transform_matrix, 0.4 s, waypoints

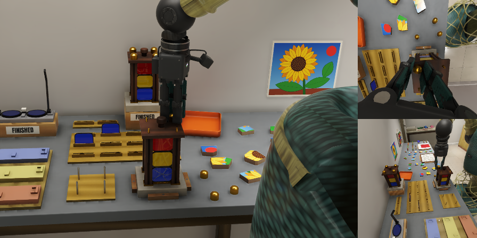R 584 196 975, 0 0 -100, -92 38 0, 24. Base. Camera -481 383 1426, 90 -17 -40, -17 -98 3
matrix: -0.381 -0.925 -0.001 0.584 -0.925 0.381 0.002 0.196 -0.002 0.002 -1.000 0.975; gripper: 0.024
base: 0.000 0.000 0.000

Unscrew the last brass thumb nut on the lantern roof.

matrix: -0.377 -0.926 -0.001 0.584 -0.926 0.377 0.002 0.195 -0.002 0.002 -1.000 0.974; gripper: 0.009
